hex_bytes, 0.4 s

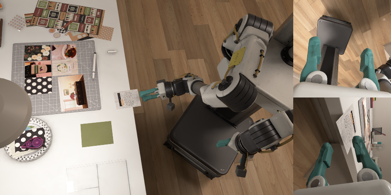R 136 956 461, -91 38 -16, -37 -93 -7, 36. L 395 786 201, 0 100 0, -81 0 58, 72. Camera 963, 14 89 43, 99 -15 0

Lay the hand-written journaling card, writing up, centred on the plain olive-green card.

80B876902800800800800800800800800800800000
